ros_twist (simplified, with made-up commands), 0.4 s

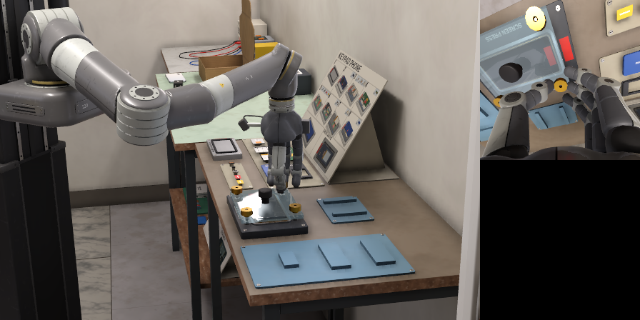R 519 243 863, 0 0 -100, -31 95 0, 22, tips 0 -23 175, 30 16 177, 0 23 178, -30 17 178. Camera 1349 -1352 1523, -48 81 -32, 86 50 -2

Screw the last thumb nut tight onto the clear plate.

twist: {linear: {x: -0.002, y: -0.002, z: 0.000}, angular: {x: 0.00, y: 0.00, z: -1.28}}
gripper: {position: 0.007}
thumb: {thumb_x: 0.000, thumb_y: 0.005, thumb_z: -0.003}
index: {index_x: 0.000, index_y: -0.003, index_z: 0.000}
middle: {middle_x: 0.000, middle_y: 0.000, middle_z: 0.000}
ring: {ring_x: 0.000, ring_y: -0.002, ring_z: -0.003}
